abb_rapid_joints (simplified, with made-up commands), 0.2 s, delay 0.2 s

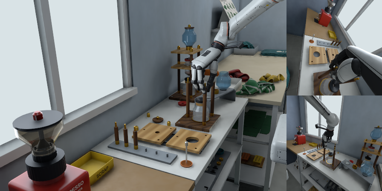R joints 30 8 116 24 70 -126, 516 -106 207, -1 0 -100, 61 79 0, 5, tips 20 52 176, 35 80 179, 8 77 177, -14 57 90, -30 56 81. Torso joints 531. Base. Camera 121 1099 593, 50 -81 -31, -86 -51 -5
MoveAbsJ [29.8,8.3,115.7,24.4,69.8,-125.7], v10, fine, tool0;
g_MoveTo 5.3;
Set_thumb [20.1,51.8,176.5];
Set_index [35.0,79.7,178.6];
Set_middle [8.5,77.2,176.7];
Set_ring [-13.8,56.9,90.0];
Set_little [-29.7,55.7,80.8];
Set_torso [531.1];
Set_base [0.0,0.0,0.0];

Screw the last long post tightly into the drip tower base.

MoveAbsJ [25.8,-4.8,130.6,36.1,38.3,-85.9], v300, fine, tool0;
g_MoveTo 0.0;
Set_thumb [24.7,78.2,166.4];
Set_index [30.8,64.4,173.2];
Set_middle [8.5,69.2,172.7];
Set_ring [-13.7,57.9,83.4];
Set_little [-29.6,57.6,75.5];
